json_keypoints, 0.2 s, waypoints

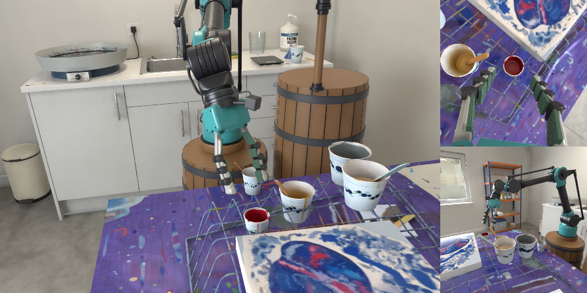R 295 746 280, -19 41 -89, 90 43 0, 69. Camera 442 1366 651, -14 -90 -42, -98 17 -4
{"arm": {"points": [318.1, 696.8, 387.4, 255.1, 726.8, 280.2, 335.3, 764.7, 280.4]}}

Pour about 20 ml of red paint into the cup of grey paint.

{"arm": {"points": [318.2, 696.8, 387.5, 255.2, 726.8, 280.2, 335.3, 764.7, 280.4]}}
